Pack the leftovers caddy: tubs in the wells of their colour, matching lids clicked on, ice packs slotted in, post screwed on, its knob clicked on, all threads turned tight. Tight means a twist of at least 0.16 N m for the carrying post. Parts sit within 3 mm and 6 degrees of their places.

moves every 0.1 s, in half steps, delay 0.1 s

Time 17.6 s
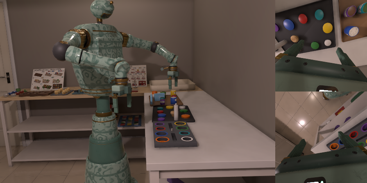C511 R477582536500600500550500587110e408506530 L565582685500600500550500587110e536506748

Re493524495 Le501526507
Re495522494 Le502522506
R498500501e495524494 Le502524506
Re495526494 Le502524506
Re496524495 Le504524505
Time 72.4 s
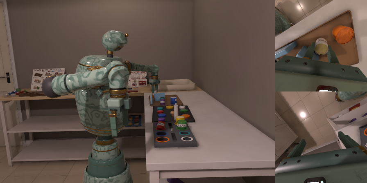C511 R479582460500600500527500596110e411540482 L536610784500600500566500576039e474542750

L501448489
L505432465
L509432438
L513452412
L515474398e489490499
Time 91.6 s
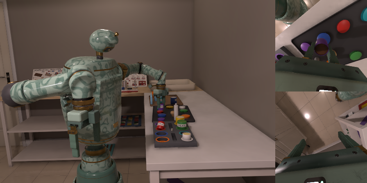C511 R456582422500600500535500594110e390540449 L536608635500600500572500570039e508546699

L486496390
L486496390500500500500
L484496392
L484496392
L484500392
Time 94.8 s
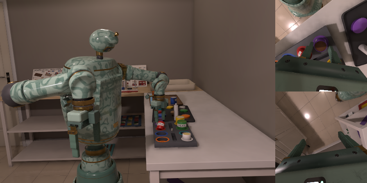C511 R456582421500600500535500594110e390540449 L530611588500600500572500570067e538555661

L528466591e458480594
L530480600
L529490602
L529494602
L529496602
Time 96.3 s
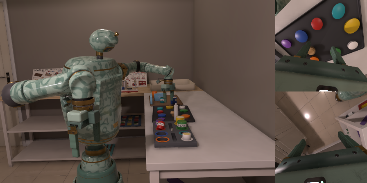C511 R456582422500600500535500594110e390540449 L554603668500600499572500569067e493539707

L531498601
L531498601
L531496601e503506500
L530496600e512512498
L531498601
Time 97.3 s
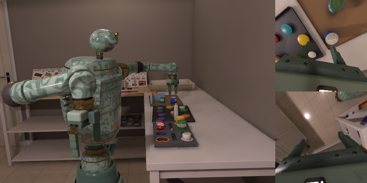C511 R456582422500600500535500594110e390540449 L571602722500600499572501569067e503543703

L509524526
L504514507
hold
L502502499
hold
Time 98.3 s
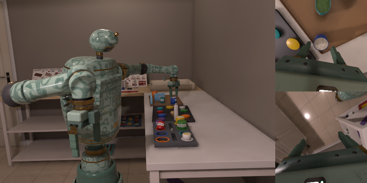C511 R456582422500600500535500594110e390540449 L572610728500600500572500569067e506545700

L500542500
L498534501
L497522500
L499510498
L500502500
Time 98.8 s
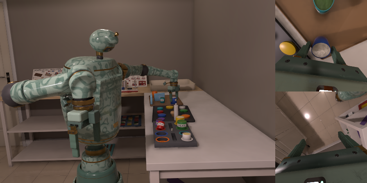C511 R456582422500600500535500594110e390540449 L572618728500600500572500569067e507547700

hold
L500498500500500500460
L500500500500500500460
L500500500500500500460
L498500501500500500490
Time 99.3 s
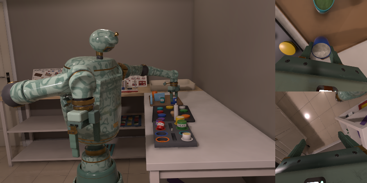C511 R456582422500600500535500594110e390540449 L572618728500600500572500569051e508547699

L498496501500500500490
L500482500500500500490
L500464500
L500454500
L500456500
L498474501
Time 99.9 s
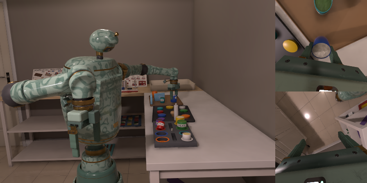C511 R456582422500600500535500594110e390540449 L572611728500600500572500569051e506545701

L498490501
hold
hold
L498474494
L497448487
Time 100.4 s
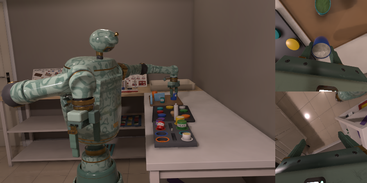C511 R456582422500600500535500594110e390540449 L572608728500600500572500569051e505544701

L489430465
L483428441
L478442420
L477462405
L475478397
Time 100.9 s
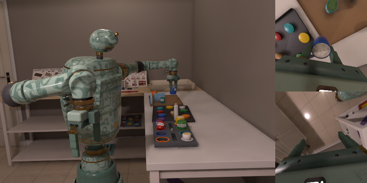C511 R456582422500600500535500594110e390540449 L569592713501600501572499569051e496539706

L472488393
L471494392e489502506
L471496392
L474496392
L472498393
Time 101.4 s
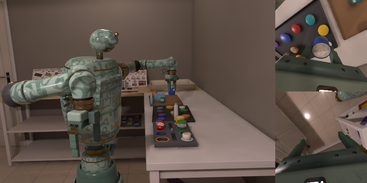C511 R456582422500600500535500594110e390540449 L562589685501600501572499569051e493539707

L472496393
L473496391
L473496391
L473496391
L473496391
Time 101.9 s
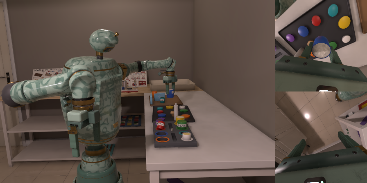C511 R456582422500600500535500594110e390540449 L555588656500600501572499569051e502541703

L472496393
L472496393e564508458
L472496393499500498500
L472494393
L472496393
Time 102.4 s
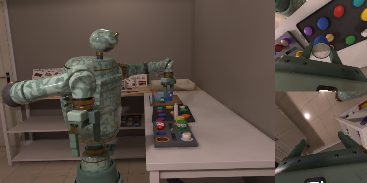C511 R456582422500600500535500594110e390540449 L548587627501600500572499570051e520544690

L474496395
L474496395
L472494393
L472494393
L474496395
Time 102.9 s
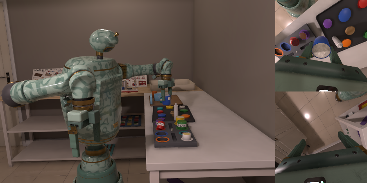C511 R456582422500600500535500594110e390540449 L541586599500600500572499570051e537543667

L474496395e539496399
L474496395e530496391
L475496394e521494390
L475500394e513496389
L472510396e505506395
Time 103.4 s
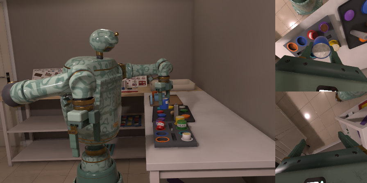C511 R456582422500600500535500594110e390540449 L534586570500600501572499570051e544541637

L475526399e498520399
L478546410e491536410
L483568431e488554435
L488582453e486566457
L493576475e488562479
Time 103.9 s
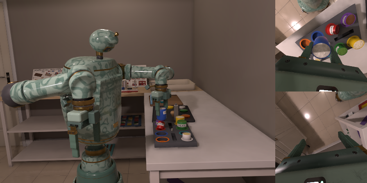C511 R456582421500600500535500594110e390540449 L528598547500600501572500570051e542551616

L498558491e491548495
L502532499
L501512502
hold
L498500501
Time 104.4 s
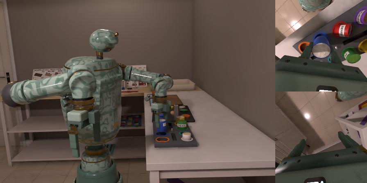C511 R456582422500600500535500594110e390540449 L527609545500600500572500570051e541558616

hold
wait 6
L500510503
L498522504
L497526503
L498526501
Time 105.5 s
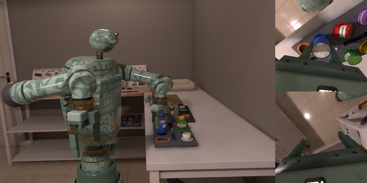C511 R456582422500600500535500594110e390540449 L527612545500600500572500570051e540561616

L500526500
L498524501
L498514501
hold
hold
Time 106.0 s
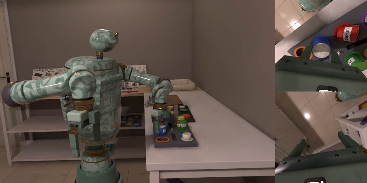C511 R456582422500600500535500594110e390540449 L527617545500600500572500570051e539564616

L500502500502500499510
hold
hold
hold
L498484501
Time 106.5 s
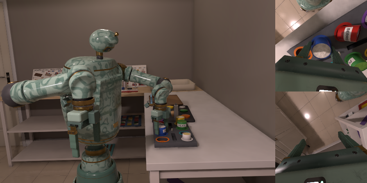C511 R456582421500600500535500594110e390540449 L527618545500600500572500570061e539564616

L498460501
L500436513e513460510
L504420533
L508426561500500500494
L510448588
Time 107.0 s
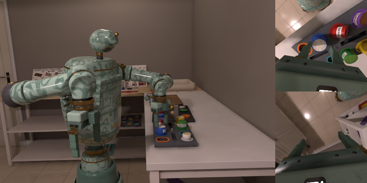C511 R456582421500600500535500594110e390540449 L528603550501600500572500569061e543552622

L511472605e508482602
L512488609e499496609
L513498611e489500613
L511502612e480502615
L511504612e470504615
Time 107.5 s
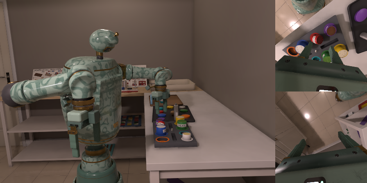C511 R456582421500600500535500594110e390540449 L531598578501600499572500569055e542550652

L511506612e460500615
L511504612501500502500e449500614
L511504612
L511506612
L511506612501498502500
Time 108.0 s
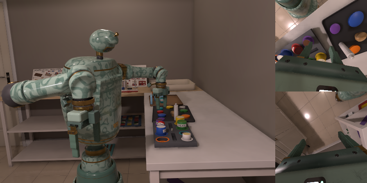C511 R456582422500600500535500594110e390540449 L534599607501600499572500569055e527550682

L511504612
L511504612
L513504611
L512504609
L512504609
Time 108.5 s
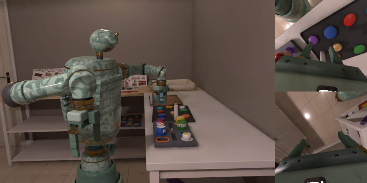C511 R456582422500600500535500594110e390540449 L538600637500600499572500570055e502542703

L513504611
L513504611
L512504609
L512504609e445486511
L512504609e451492509
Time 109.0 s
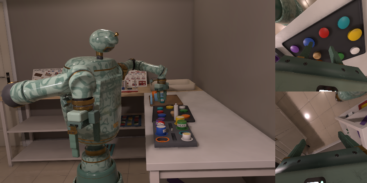C511 R456582422500600500535500594110e390540449 L541602667500600500572500570055e482534710

L512502609e461494506
L513502611e470496504
L512504609e481500502
L513504608e493502501
L513504608e503506500
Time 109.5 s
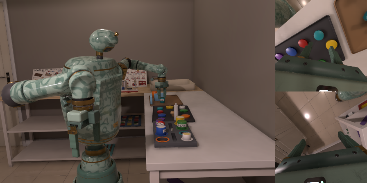C511 R456582422500600500535500594110e390540449 L544602697501600499572500570055e474534711

L513504608e506512501
L513504608
L513506608
L515508607501500502500
L516512605
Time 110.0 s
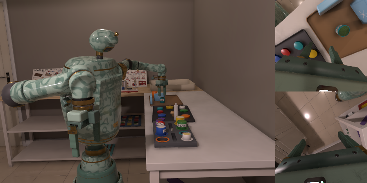C511 R456582422500600500535500594110e390540449 L548604727500600499571500570055e480537710

L514518587
L508526558
L506524529
L505514509
L503506500
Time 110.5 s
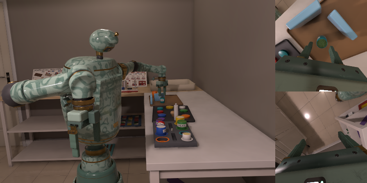C511 R456582422500600500535500594110e390540449 L550609744500600499571501570055e489540708

hold
hold
hold
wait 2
L500500497
hold
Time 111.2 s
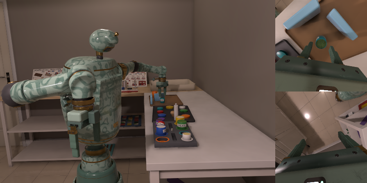C511 R456582422500600500535500594110e390540449 L550610744500600500571500570055e489540708

hold
hold
L500522500
L500544500
L500546500
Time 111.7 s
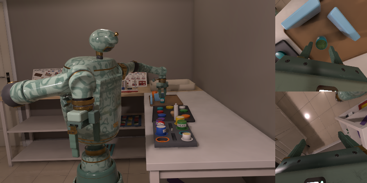C511 R456582422500600500535500594110e390540449 L550615743500600500571500570055e490541708

L500532500
L500516500
hold
hold
L500500500502502499460
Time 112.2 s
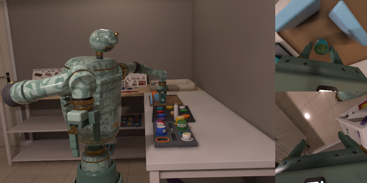C511 R456582422500600500535500594110e390540449 L550619743500600500571500570055e492542707

L500500500502502499460
L498498501500500500460
L498498501500500500490
L500496500500500500490
L499482498500500500490
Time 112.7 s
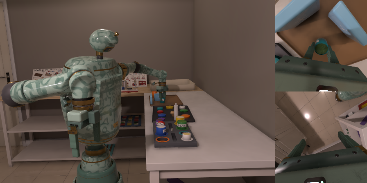C511 R456582422500600500535500594110e390540449 L550619744500600500572500569039e491542707

L499464498
L500456500
L500458500
L500474500
hold
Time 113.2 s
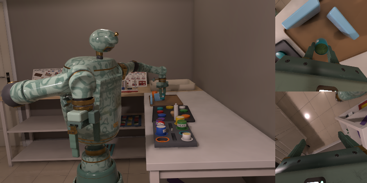C511 R456582422500600500535500594110e390540449 L550610743500600501572499569039e488540708

hold
hold
L499480483
L501464463e472494507
L501460435e465492508
L502466408e467488507
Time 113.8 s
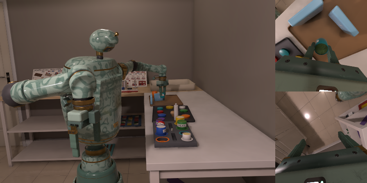C511 R456582422500600500535500594110e390540449 L550605738501600501572499570039e483538710

L502472395e475486505
L504478391e484492503
L504482391
L504484391
L503484389
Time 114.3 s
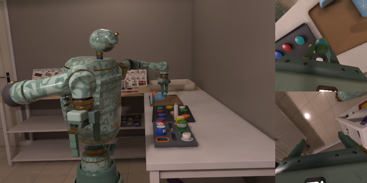C511 R456582422500600500535500594110e390540449 L551598710501600501572499569039e479535710

L504484388
L504484388
L504486391
L504486391
L504486388
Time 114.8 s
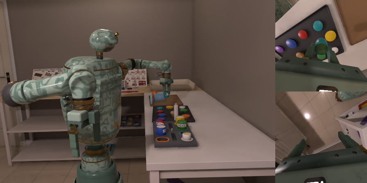C511 R456582422500600500535500594110e390540449 L553594680500600501572499569039e487536708

L503484389
L504484391
L504484391
L504484391
L504484391e577524455
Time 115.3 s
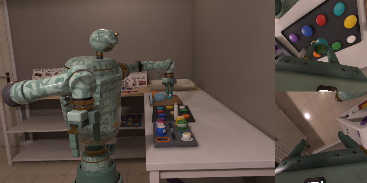C511 R456582422500600500535500594110e390540449 L554590651500600501572500569039e506543701

L504484391
L505482392
L505484392
L504484391499500498500
L502484392
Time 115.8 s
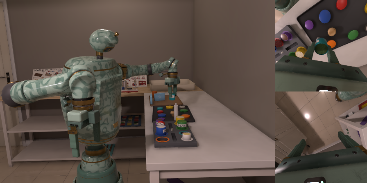C511 R456582422500600500535500594110e390540449 L555586621500600500572500570039e527546682

L502482392
L504482394
L505484392
L504484391
L502484392
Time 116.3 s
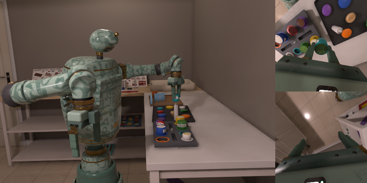C511 R456582422500600500535500594110e390540449 L556582591500600501572500570039e541542657

L502484392499500498500e523492399
L505486392e517494394
L505494392e508496396
L505510395e499508398
L504532401e493526405
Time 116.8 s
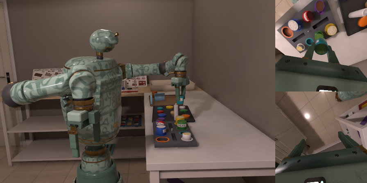C511 R456582421500600500535500594110e390540449 L557579562500600501572500570039e544540628

L503560418
L503582438
L504596461
L502600480
L501584492
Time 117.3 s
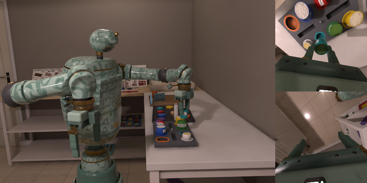C511 R456582421500600500535500594110e390540449 L558598544500600501572500570039e541554613

L502562499
L501536502
L501514504
hold
hold
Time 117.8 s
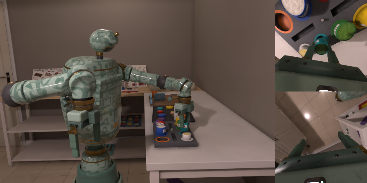C511 R456582421500600500535500594110e390540449 L558610544500600500572500570039e540560613

L500500500
hold
L498502501
L498512501
L498522501
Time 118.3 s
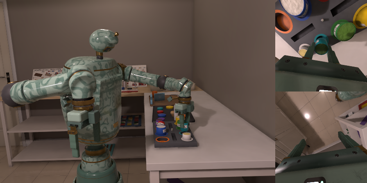C511 R456582422500600500535500594110e390540449 L558611544500600500572500570039e540561613

L498526501
L498526501e493524501
L498526501
L500524500
L500514500
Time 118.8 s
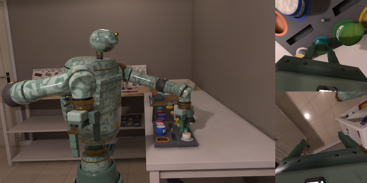C511 R456582422500600500535500594110e390540449 L558619544500600500572500570039e538566613

hold
hold
L500502503500500500511
hold
hold
hold
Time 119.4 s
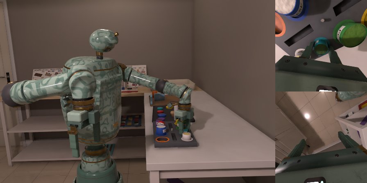C511 R456582422500600500535500594110e390540449 L558619544500600500572500570050e538566613

L500484500
L500460500
L497444503500508500500
L492444509500520500500
L487454519500530500506
